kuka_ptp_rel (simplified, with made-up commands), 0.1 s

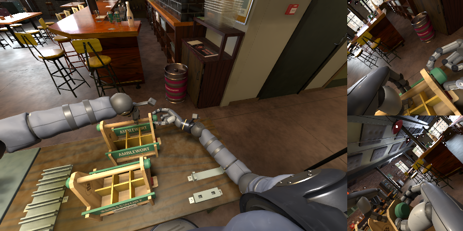R joints 11 22 -14 87 120 -34 -11, 578 -111 241, 13 99 0, 98 -13 17, 39, tips 15 20 124, 24 74 126, 6 73 125, -10 40 66, -22 40 59. L joints 88 17 -98 91 51 -69 77, 593 -17 247, 0 0 -100, -99 14 0, 13, tips 15 -31 124, 24 -58 125, 7 -59 125, -10 -43 56, -22 -42 51. Torso joints 829. Base. Camera 125 -30 722, 65 -26 -72, -37 -93 0

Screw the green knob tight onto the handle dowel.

R: PTP_REL {A1 1.89, A2 -3.97, A3 4.21, A4 -5.62, A5 2.50, A6 -8.76, A7 -13.20}
R: GRIP(39.1)
L: PTP_REL {A1 -0.01, A2 -0.03, A3 0.00, A4 -0.07, A5 0.01, A6 0.02, A7 -0.03}
L: GRIP(0.0)
